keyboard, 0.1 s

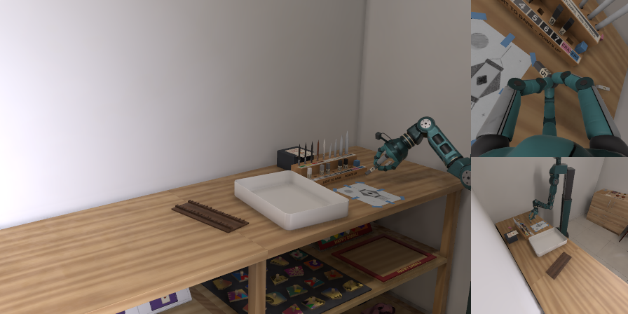R 564 668 2031, -44 73 52, 71 -8 70, 2, tips 0 -2 146, 12 7 152, -12 7 152. Base. Camera 747, 0 30 95, 100 0 0

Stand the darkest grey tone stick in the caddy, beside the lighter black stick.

> a18 r4 s1 i6 q4 l3 x2
